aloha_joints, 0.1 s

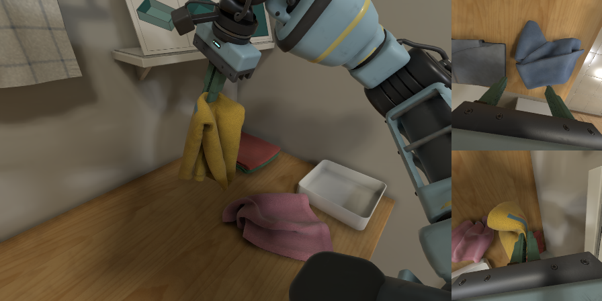R joints 151 61 -80 105 -87 99 -46, 530 -340 295, 45 0 -89, 89 0 45, 5. L joints 143 79 -80 108 103 -115 -58, 415 450 205, 1 -1 -100, -100 0 -1, 78. Torso joints 304. Base. Head -45 32. Camera 209 -63 426, 60 -60 -53, -71 -71 0
[2.496, 1.381, -1.403, 1.883, 1.806, -2.007, -1.007, 0.71, 2.628, 1.067, -1.401, 1.827, -1.525, 1.731, -0.808, 0.04, 0.304, 0.000, 0.000, 0.000, -0.787, 0.559]

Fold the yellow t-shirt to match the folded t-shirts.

[2.496, 1.381, -1.403, 1.883, 1.807, -2.006, -1.008, 0.71, 2.631, 0.989, -1.392, 1.819, -1.467, 1.788, -0.725, 0.05, 0.304, 0.000, 0.000, 0.000, -0.786, 0.560]
